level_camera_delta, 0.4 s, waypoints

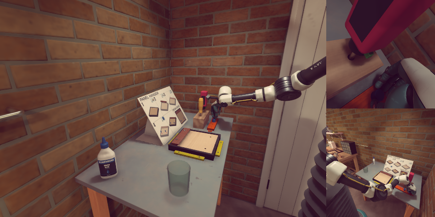R 362 413 1075, 0 100 0, -5 0 100, 22, tips 15 29 124, 21 64 125, 4 67 125, -12 68 122, -28 70 110. Base. Camera 448, -1 30 95, 100 4 0

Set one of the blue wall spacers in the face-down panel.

R500500500500500500496t500496501i500495500m500492500r500489499l500489500 B500500500
